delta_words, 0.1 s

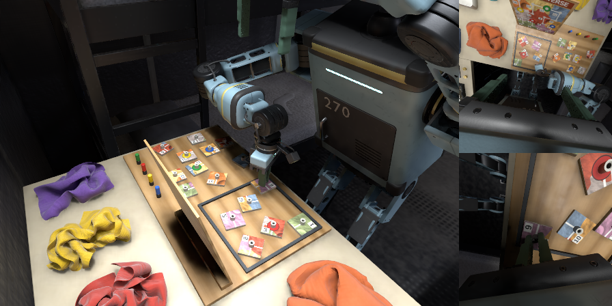R 106 596 646, 0 100 0, -51 0 -86, 12. L 62 159 558, 0 100 0, -54 0 84, 110. Base. Camera 637, 0 61 79, 100 -1 0

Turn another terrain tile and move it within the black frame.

R down 5 away 2 close 6 L right 0 B500500500
